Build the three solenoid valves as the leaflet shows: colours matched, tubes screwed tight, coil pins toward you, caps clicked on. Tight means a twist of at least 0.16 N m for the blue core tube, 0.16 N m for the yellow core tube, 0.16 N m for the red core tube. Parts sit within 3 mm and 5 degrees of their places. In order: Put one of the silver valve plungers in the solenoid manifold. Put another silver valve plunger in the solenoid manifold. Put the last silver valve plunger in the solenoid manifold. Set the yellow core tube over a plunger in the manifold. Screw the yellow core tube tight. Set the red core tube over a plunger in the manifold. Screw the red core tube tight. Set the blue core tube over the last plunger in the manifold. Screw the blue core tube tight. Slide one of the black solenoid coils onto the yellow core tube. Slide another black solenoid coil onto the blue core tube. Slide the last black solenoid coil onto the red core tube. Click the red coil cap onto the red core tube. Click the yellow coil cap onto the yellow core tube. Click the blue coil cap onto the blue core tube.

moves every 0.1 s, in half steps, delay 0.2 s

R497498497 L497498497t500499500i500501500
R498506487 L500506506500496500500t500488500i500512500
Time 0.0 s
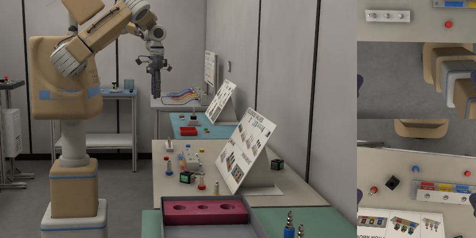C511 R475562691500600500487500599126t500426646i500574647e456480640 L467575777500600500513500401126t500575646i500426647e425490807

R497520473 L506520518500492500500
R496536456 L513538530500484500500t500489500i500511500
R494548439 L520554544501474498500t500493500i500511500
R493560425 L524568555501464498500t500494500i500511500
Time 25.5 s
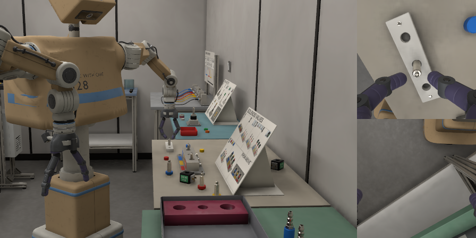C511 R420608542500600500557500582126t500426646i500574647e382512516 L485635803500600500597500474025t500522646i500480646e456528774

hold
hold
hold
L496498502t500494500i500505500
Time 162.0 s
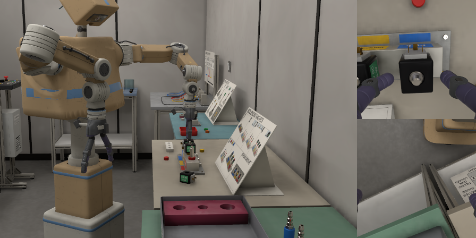C511 R432608594500600500543500590126t500426646i500574647e399512562 L509620750498600501493499600064t500541646i500461647e494525793

L496462456500514500500
L494474431500516500500
L494482413500520500500
L493486396500522500500
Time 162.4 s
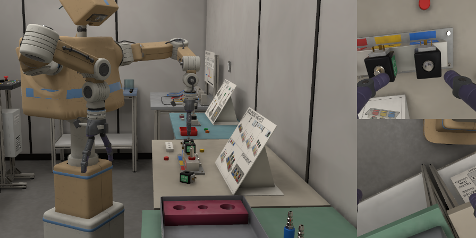C511 R432608594500600500543500590126t500426646i500574647e399512562 L509612741498600501502499600066t500542646i500459647e497520787

L491490389498522499500e526474388
L489494387498522499500e519476387
L492494384498524499500e510488379
L492500387498522499500
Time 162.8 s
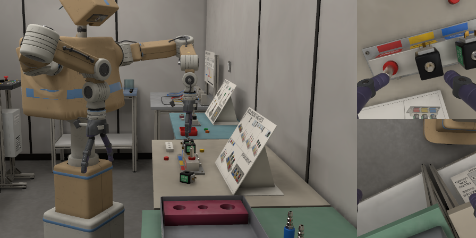C511 R432608594500600500543500590126t500426646i500574647e399512562 L508610718499600501518499598066t500542646i500459647e503516765

L492506387498522499500
L492514390497522497500
L491526391497522497500
L493538398497520497500
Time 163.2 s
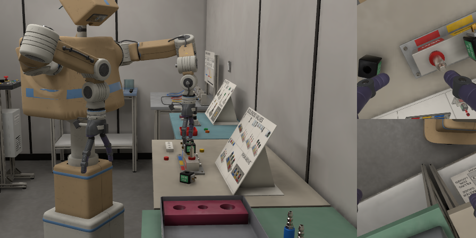C511 R432608594500600500543500590126t500426646i500574647e399512562 L507612694499600501534499594066t500542646i500459647e502518741

L495548408498516499500
L496548428498512499500
L496548446
L498544472497504497500
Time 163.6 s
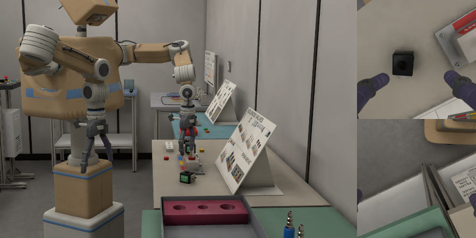C511 R432609594500600500543500590126t500426646i500574647e399512562 L507621674499600501545499589066t500542646i500459647e496526721

L499536492
L502520501
hold
hold
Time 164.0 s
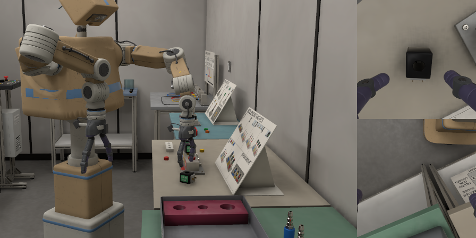C511 R432608594500600500543500590126t500426646i500574647e399512562 L507629670500600500546500589066t500542646i500459647e492532715

L497498503
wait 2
L499498507
hold
L499498507
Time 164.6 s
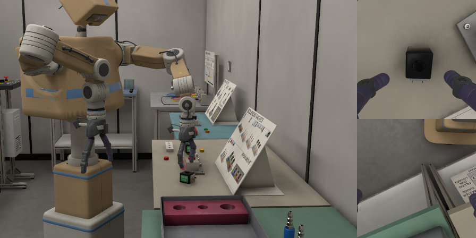C511 R432608594500600500543500590126t500426646i500574647e399512562 L507629670500600500546500589066t500542646i500459647e493532716

hold
hold
hold
L499506504500504500500t500498500i500503500
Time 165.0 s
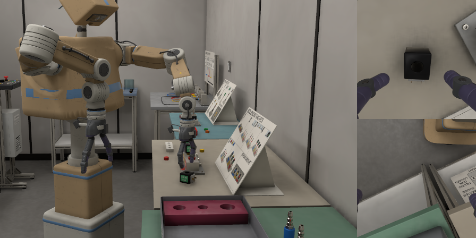C511 R432608594500600500543500590126t500426646i500574647e399512562 L507629670500600500546500589066t500542646i500459647e493532716

L499516504500510500500t500490499i500514498
L499526504500512500500t500497500i500504500
L499530504500512500500t500488498i500516497
L500530503t500501501i500497501
L499530504
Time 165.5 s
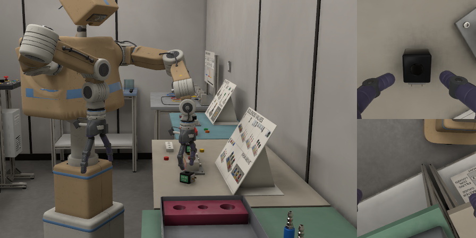C511 R432608594500600500543500590126t500426646i500574647e399512562 L507634671500600500552500585052t500536646i500467646e492535715

L497528503t500505501
L497526503
L499516504
hold
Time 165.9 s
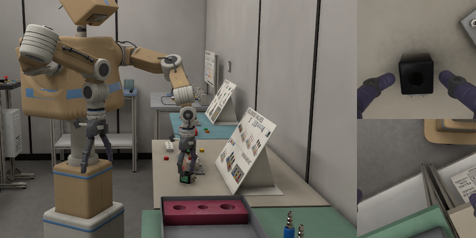C511 R432608594500600500543500590126t500426646i500574647e399512562 L507640670500600500554500584054t500536646i500465647e489540713

hold
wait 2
Lt500495500i500505500
L499496502
Lt500495500i500505500
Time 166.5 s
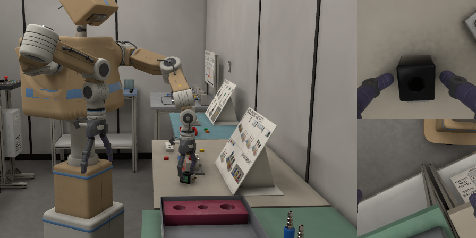C511 R432608594500600500543500590126t500426646i500574647e399512562 L507642671500600500554500584055t500536646i500464647e489541713

L497496503t500495500i500505500
Lt500495500i500505500
L499496504t500495500i500505500
Lt500500499i500505500
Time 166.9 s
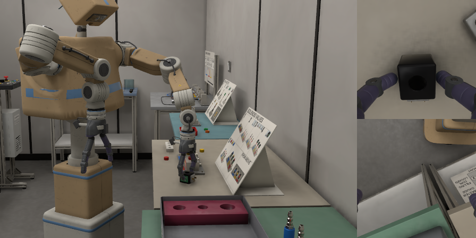C511 R432608594500600500543500590126t500426646i500574647e399512562 L507642670500600500554500584043t500530646i500471647e489541713

L499494504500504500500t500495499i500507499
L499476504500524500500t500487496i500519494
L497456503500548500500t500478493i500528489
L496432505500570500500t500477491i500532486
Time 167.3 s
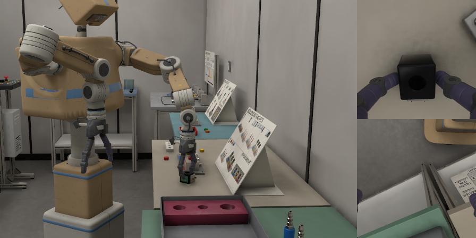C511 R432609594500600500543500590126t500426646i500574647e399512562 L507640670500600500559500580037t500528646i500474647e490539713

L496418507500588500500t500477492i500532486
L500416518500594500500
L504422532500594500500i500533486
L508428555502594501500e523440549
